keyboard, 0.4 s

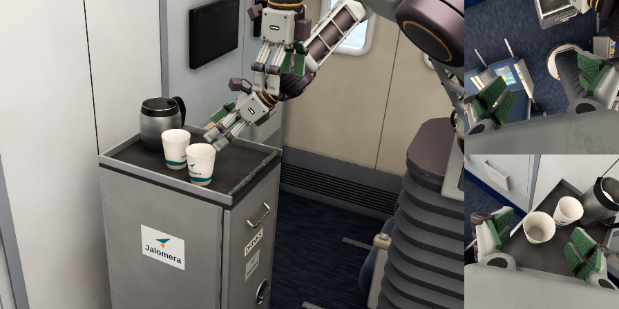R -22 563 1183, -73 68 8, 11 0 99, 96. L 103 363 990, 0 100 0, 48 0 88, 112. Camera 1710, 1 47 88, 100 -3 0

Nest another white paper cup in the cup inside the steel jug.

R> a29 f23 w4
